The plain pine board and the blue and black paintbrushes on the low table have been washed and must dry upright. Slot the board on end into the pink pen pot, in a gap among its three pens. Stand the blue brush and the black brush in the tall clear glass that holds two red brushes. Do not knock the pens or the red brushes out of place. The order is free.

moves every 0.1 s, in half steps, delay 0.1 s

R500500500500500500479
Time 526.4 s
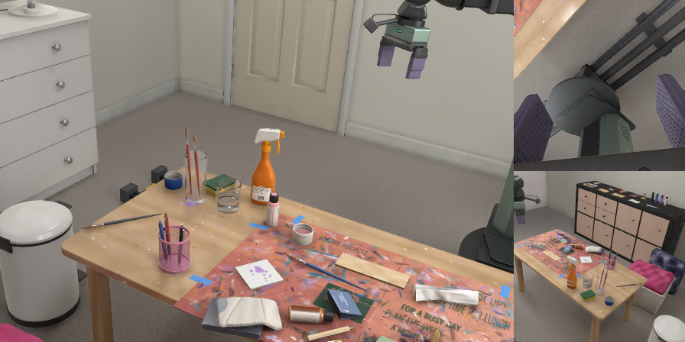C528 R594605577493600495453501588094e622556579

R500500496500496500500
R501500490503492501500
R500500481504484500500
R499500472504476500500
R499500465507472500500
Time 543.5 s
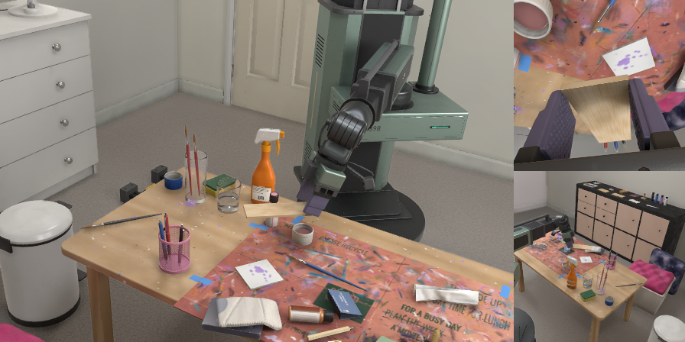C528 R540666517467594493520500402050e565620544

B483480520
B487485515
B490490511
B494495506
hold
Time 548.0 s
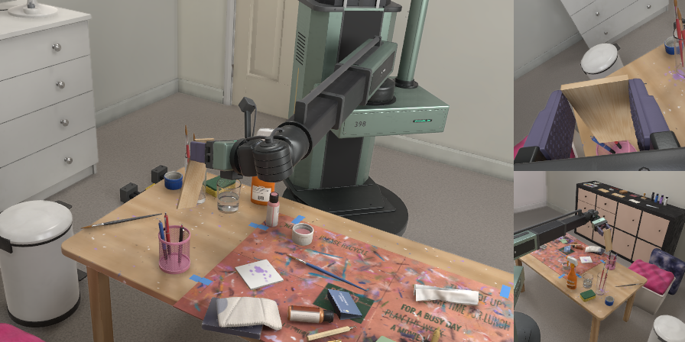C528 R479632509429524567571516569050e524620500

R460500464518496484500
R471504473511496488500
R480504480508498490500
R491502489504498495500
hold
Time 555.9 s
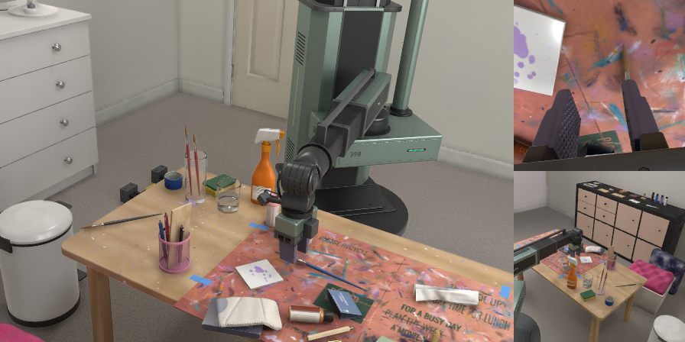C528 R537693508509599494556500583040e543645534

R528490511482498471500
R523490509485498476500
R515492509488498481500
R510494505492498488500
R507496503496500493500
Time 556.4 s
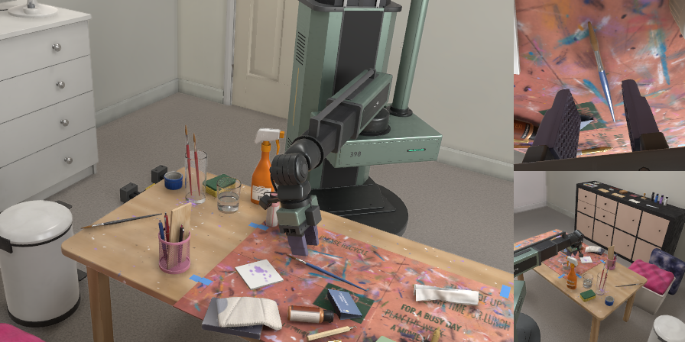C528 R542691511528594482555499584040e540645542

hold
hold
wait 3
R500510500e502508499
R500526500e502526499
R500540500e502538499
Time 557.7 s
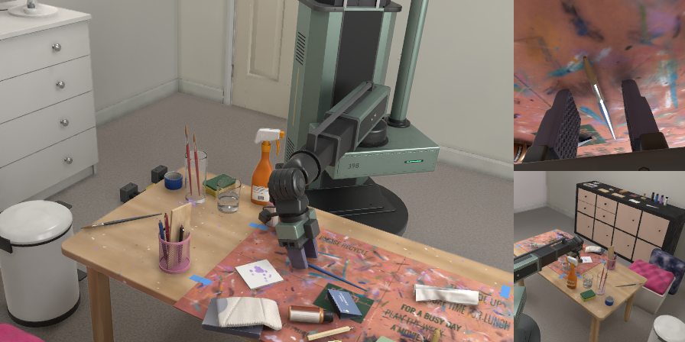C528 R543700511529594481555499583040e540655542

hold
hold
R500500500500500500460
hold
hold
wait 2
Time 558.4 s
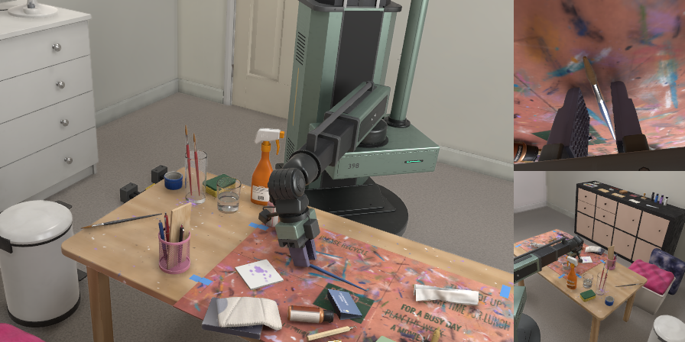C528 R543700511529594481555499583009e540654542

hold
hold
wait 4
R500492500e500492500
R499482498e500480500
R500470500e500470500
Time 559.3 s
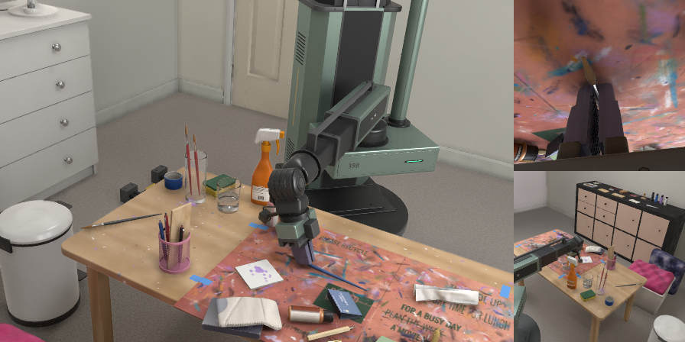C528 R543699511529594481555499583005e540652542

R500460500e500462500
R500450500e498458501
R500444500e497456502
R500446500e497458502
R500446500e498458501
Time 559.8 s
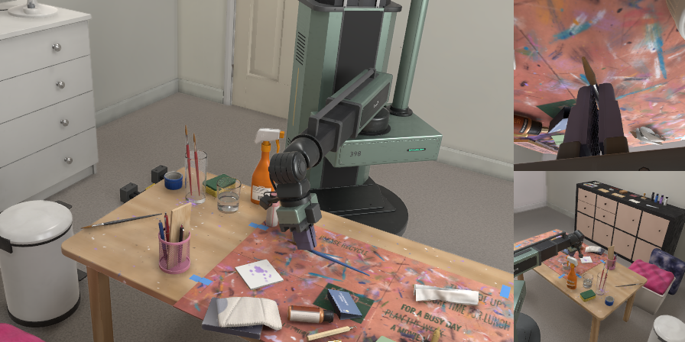C528 R543687511530593481555499583005e539641543

R500448500e500458500
R500446500e500458500
R500446500e500458500
R500446500e498458501
R500446500e500458500
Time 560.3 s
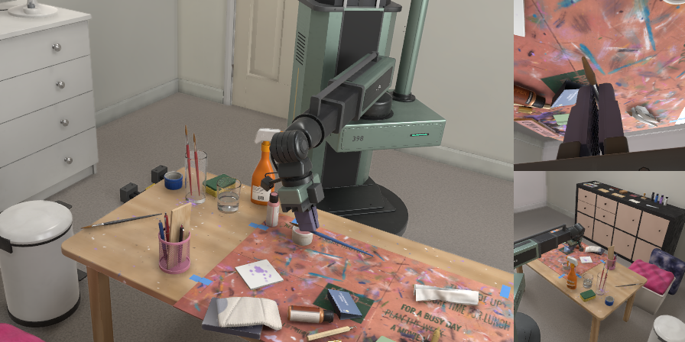C528 R543675511531593480555499583005e539628543

R500446500e500458500
R500448500e500458500
R500448500e500458500
R500446500e500458500
R500448500e500458500
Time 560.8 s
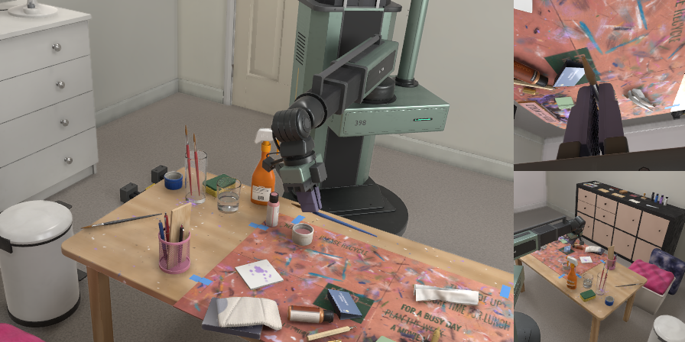C528 R543664511530593481555499583005e539618543

R500454500e502458499
R500466500e503464498
R500480500e502480499
hold
hold
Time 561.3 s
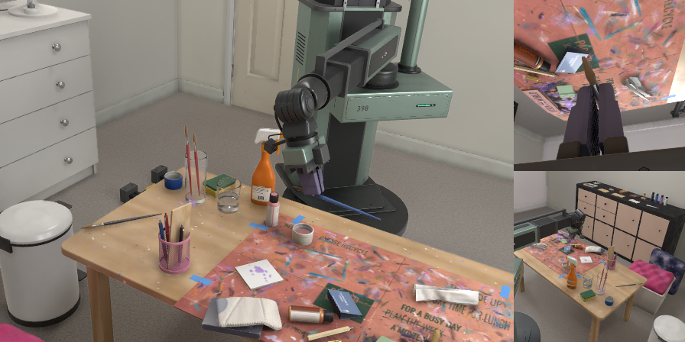C528 R543653511529594481555499583005e540608542

hold
B499498500
B494494500
B488489500
B484483500
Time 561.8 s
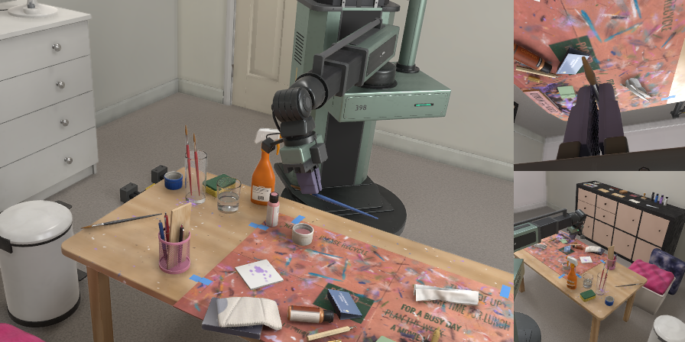C528 R541654512529594481555499583005e539608543

B479478500
B474474500
B469469500
B466466500
B463462500
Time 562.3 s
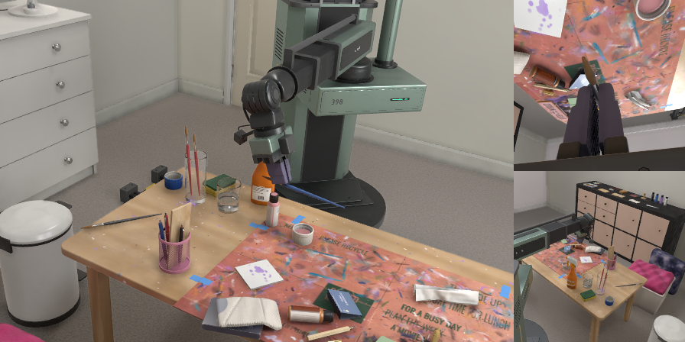C528 R521654523529594481555499583005e518608555

B459459500
B456457500
B455454500
B453452500
B451451500
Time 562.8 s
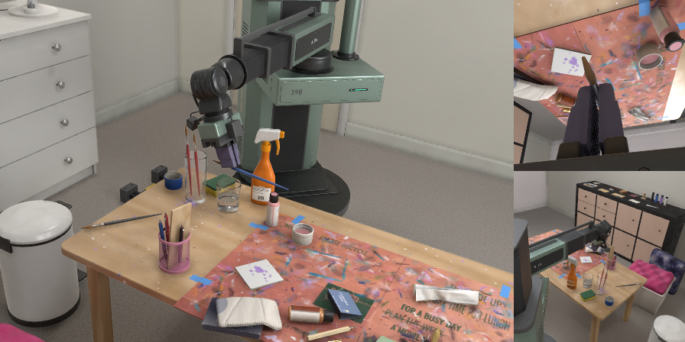C528 R490654541529594481555499583005e487608572

B451451500
B451451500
B451451500
B452452500
B454453500
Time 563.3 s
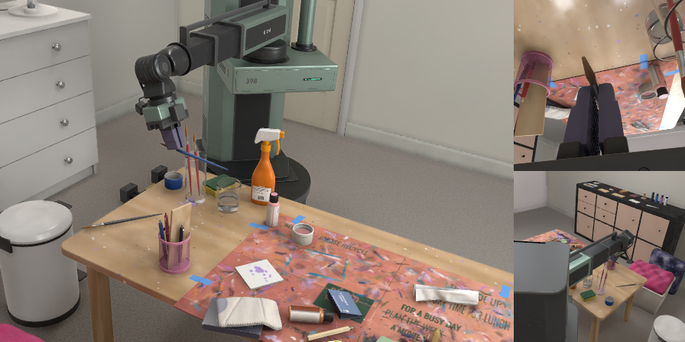C528 R456654560530594481555499583005e454608591

B456455500
B458458500
R500500500 B461462500
B465465500
B469468500
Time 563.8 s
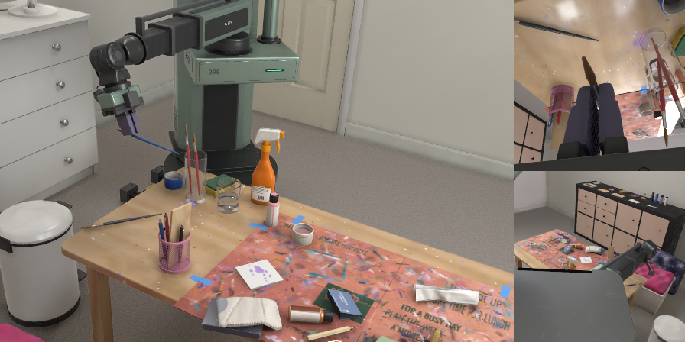C528 R428654576529594481555500583005e425608607

B472472500
B477477500
B482482500
B486486500
B491491500
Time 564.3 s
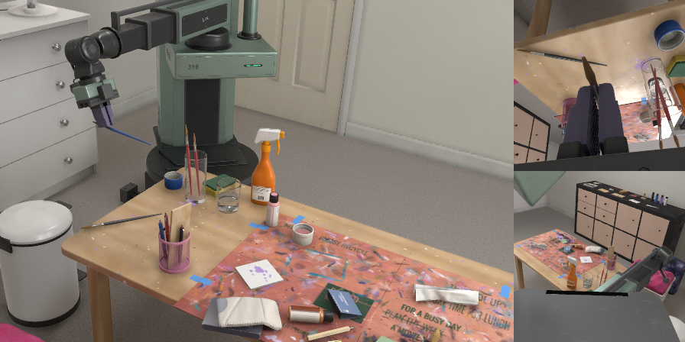C528 R413654584529594481555499583005e410608616

hold
hold
hold
hold
hold
R504502502500498504500
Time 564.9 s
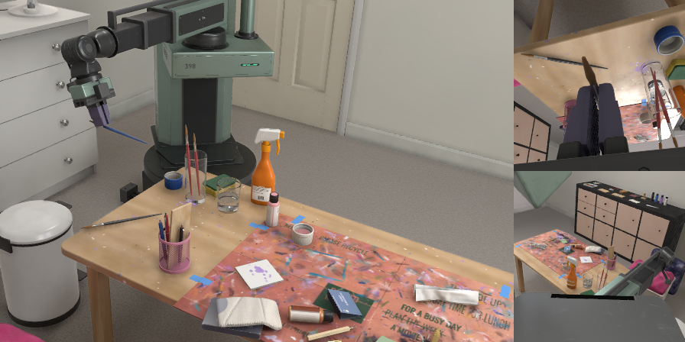C528 R412654585529594481555499583005e410608616

R509504506499494510500
R515506509497492518500
R519508511499490524500
R523508514499488529500
R526506514497486533500
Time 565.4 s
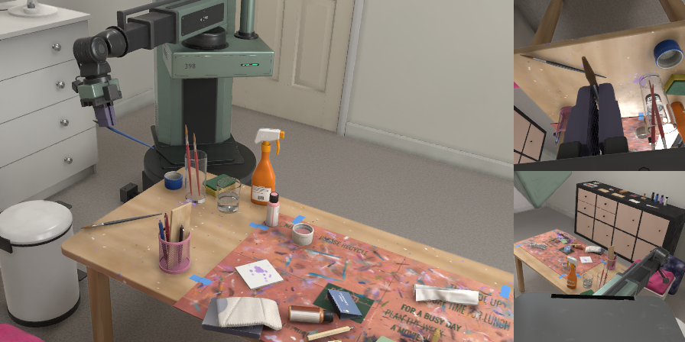C528 R416655587516597482548508587005e420608619

R527502516497484533500
R526500514497484533500
R526496514497486533500
R529494515497486533500
R529490515499484532500
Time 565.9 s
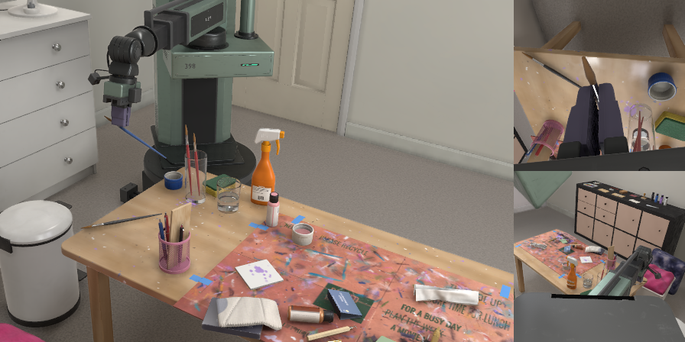C528 R423655591487597480530523593005e439608626

R527488513499484532500
R529484512497484533500
R529482512496484531500
R532478513496486531500
R534476512497486533500
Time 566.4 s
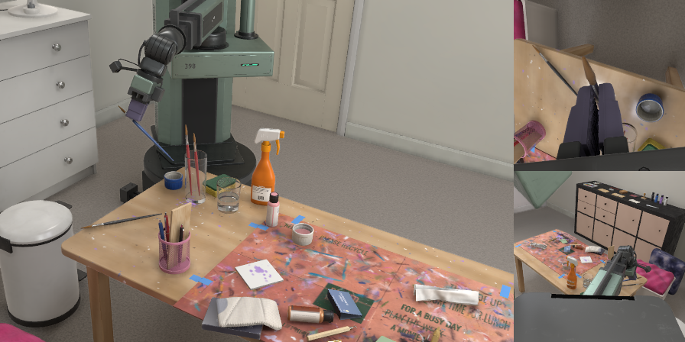C528 R432651595461588474507531595005e456608634

R535474511499484532500
R535472511499484532500
R538470511499484532500
R540468510497482533500
R541466509496482531500
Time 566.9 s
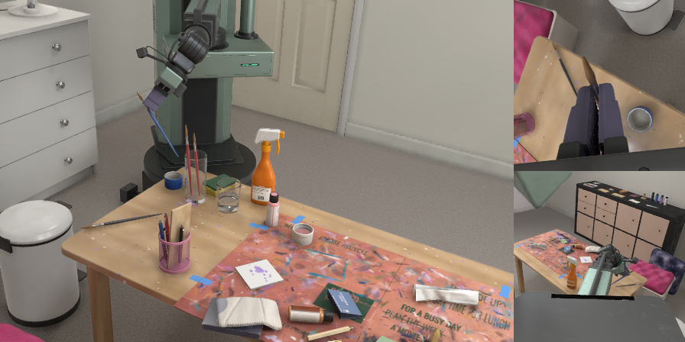C528 R442643598440572465482531593005e472608641

R543464508498484530500
R545460504499484532500
R546460501497482533500
R548462498496482531500
R550462489498482530500
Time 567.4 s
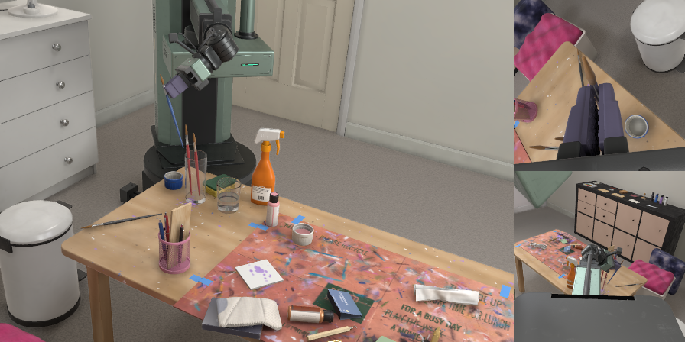C528 R453634600429553453460524588005e483608647

R556460476498480530500
R558462465498480530500
R553470457499482524500
R544478453499484517500
R531486459499490510500
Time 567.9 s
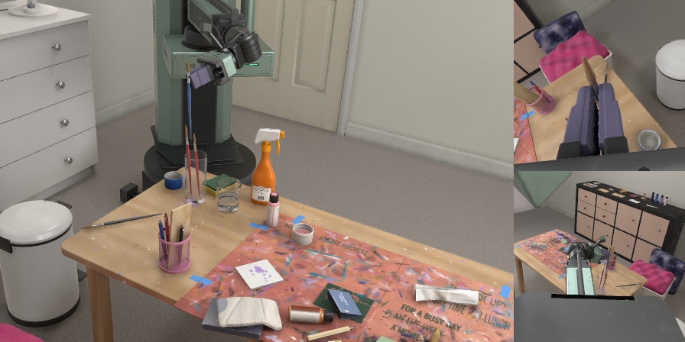C528 R470623591428531439439511578005e497608644

R519492471500494507500
R509496485499496503500
hold
hold
R500502500
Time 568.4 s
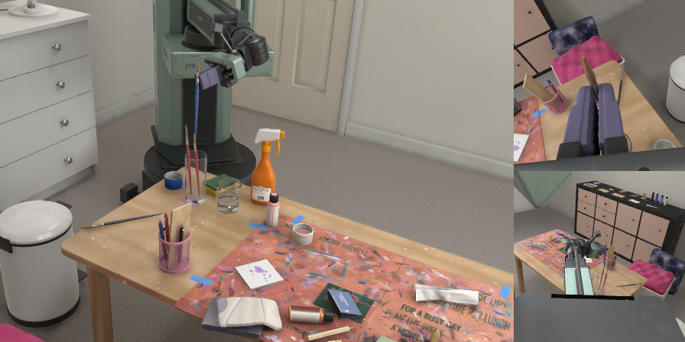C528 R473622586429528435435509575005e499608641

R500508500e500508500
R500518500e500518500
R500530500e500530500
R500542500e500538500
R500552500e499542498
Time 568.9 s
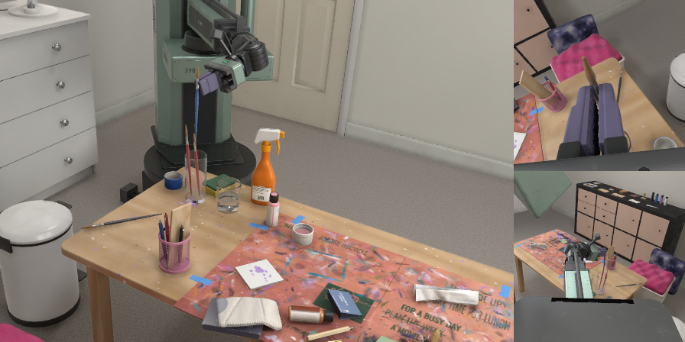C528 R473627586429528435435509575005e499612641

R500556500e499544498
R500554500e499542498
R500550500e500542500
R500550500e500542500
R500548500e500542500
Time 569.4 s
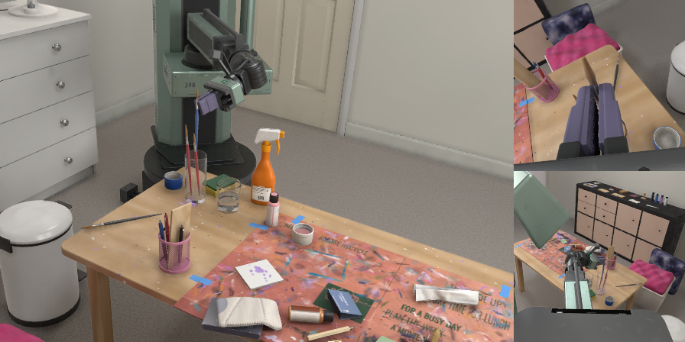C528 R473640586430530436435509575005e499624641

R500548500e500542500
R500550500e500542500
R500550500e500542500
R500548500e500542500
R500548500e500542500
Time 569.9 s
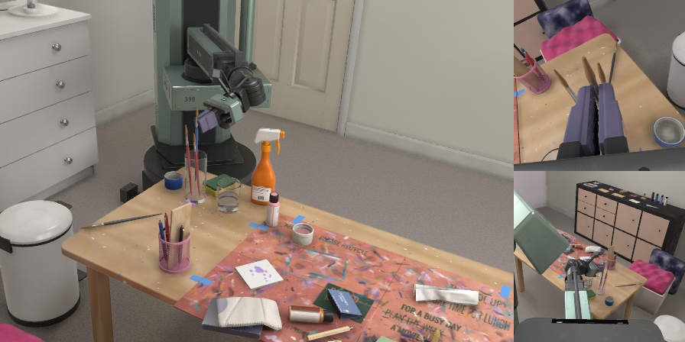C528 R473654586429530436435509575005e499639641

R500546500e500542500
R500538500e501542502
R500526500e503530501
hold
R500500500
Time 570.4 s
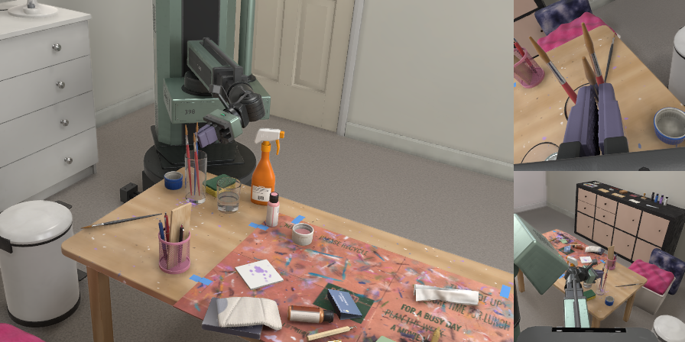C528 R473662586429528435435509575005e499648641

hold
hold
R500500500500500500510
hold
hold
hold
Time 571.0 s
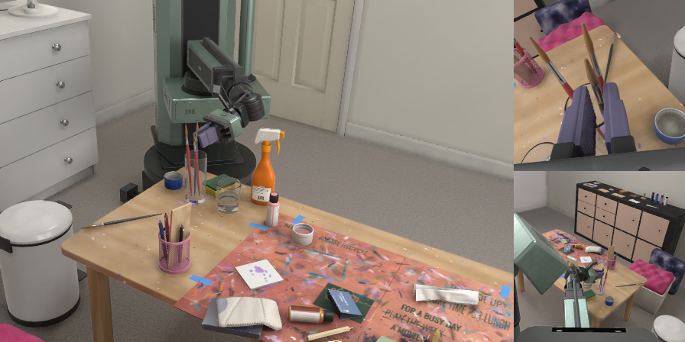C528 R473662586429528435435509575015e499648641

R501500502
R508502509
R512504519502500499500
R498510534504502495500
R478520547506504491500
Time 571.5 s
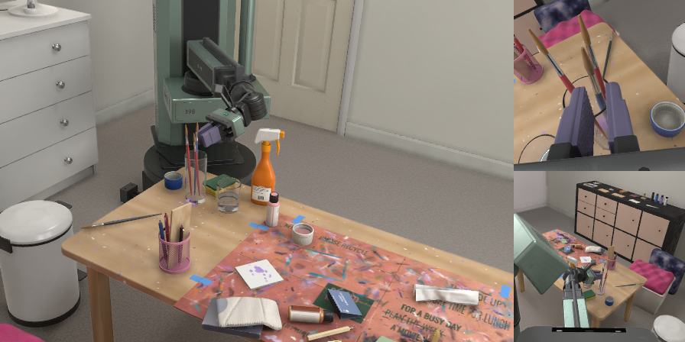C528 R474663590429530436435509576015e500648645

R448530548512506485500
R422538541517506482525
R411540524516506480500
R406540505516506480500
R408538486518504479500
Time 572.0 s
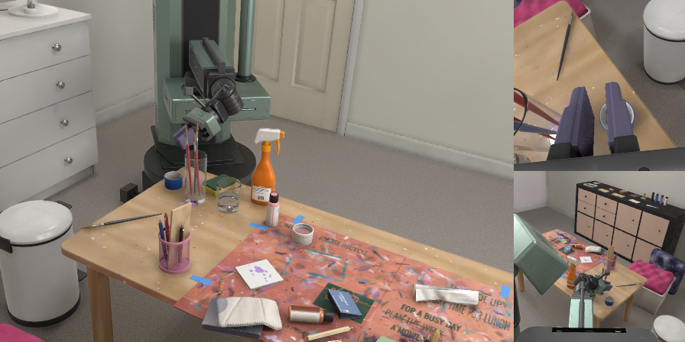C528 R453673599433550445441509580029e482648650

R410536467516504480500
R415532452514504481500
R418530443514502481500
R424528437514502481500
R430528431515502483500
